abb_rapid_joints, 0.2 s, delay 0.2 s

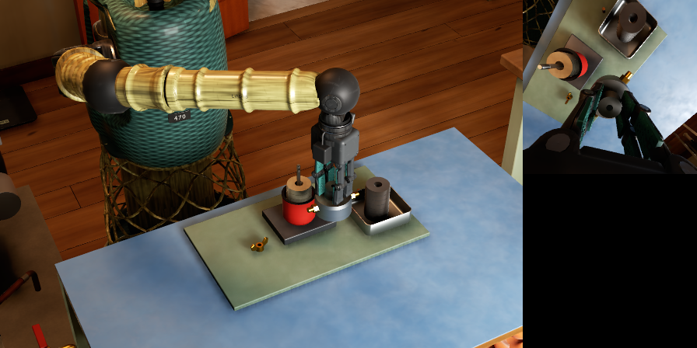R joints 117 1 80 58 -62 -97 -63, 826 180 1048, -1 0 -100, 88 48 -1, 33. Torso joints 422. Camera 2065 -343 2171, -74 22 -63, 31 95 -3
MoveAbsJ [117.2,1.2,80.4,57.7,-61.8,-97.4,-62.6], vmax, fine, tool0;
g_MoveTo 32.6;
Set_torso [421.8];

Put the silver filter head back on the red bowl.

MoveAbsJ [122.2,5.0,82.9,64.8,-58.5,-100.1,-58.2], vmax, fine, tool0;
g_MoveTo 22.7;
